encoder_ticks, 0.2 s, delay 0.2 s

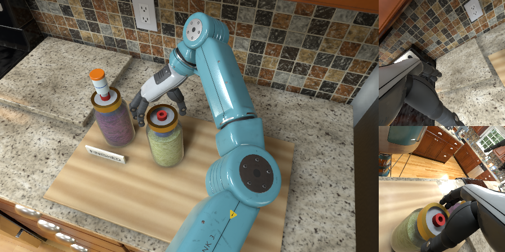R joints 92 43 -62 59 113 -103 -77, 532 -296 192, 0 2 -100, -17 99 2, 86, tips 15 -4 124, 24 97 126, 7 97 125. L joints 124 26 -89 88 82 -87 62, 550 102 324, 0 0 -100, -100 0 0, 96, tips 15 12 123, 21 -106 124, 4 -106 125. Torso joints 324. Camera 111 -337 702, 60 -4 -80, -8 -100 -1
3093,2541,1337,2718,3334,873,1176,86,15,-4,124,24,97,126,7,97,125,3461,2347,1041,3054,2978,1056,2756,96,15,12,123,21,-106,124,4,-106,125,324

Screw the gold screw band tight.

3096,2541,1335,2720,3329,869,1178,76,15,1,124,24,92,126,7,92,125,3461,2347,1041,3054,2978,1055,2757,96,15,12,123,21,-106,124,4,-106,125,324
